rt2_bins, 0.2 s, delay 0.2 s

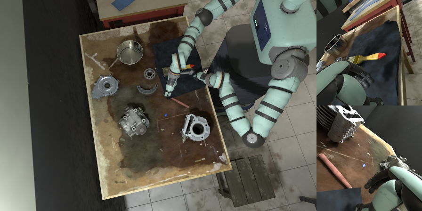R 524 174 52, 0 0 -100, 53 85 0, 32, tips 13 17 104, 17 62 106, 4 62 105. L 345 129 52, -13 -2 -99, -76 64 9, 32, tips 13 -17 105, 18 -62 105, 4 -62 105. Base. Camera 633 538 1145, -3 -26 -97, -100 10 1

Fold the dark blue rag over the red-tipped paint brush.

0 128 127 114 127 128 129 152 128 128 128 128 128 128 128 128 128 127 127 114 130 110 134 153 128 128 128 128 128 128 128 128 128 128 128 128
